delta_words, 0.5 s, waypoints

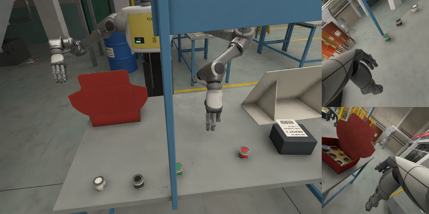R -594 407 1016, 7 97 -25, 28 -26 -92, 104, tips 9 -10 133, 25 110 136, 6 112 135, -12 113 132. L 180 528 676, 0 100 2, 13 -2 99, 60, tips 12 -12 134, 26 -89 135, 7 -89 135, -11 -44 71. Base. Camera 1409, -4 54 84, 100 8 0

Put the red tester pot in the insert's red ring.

R right 0 tipaway 0 close 1t500500500i500502500m500500500r500500500 L right 112 down 7 near 132 tipnear 1 ccw 12t500499499i500500500m500500500r499500499 B500500500
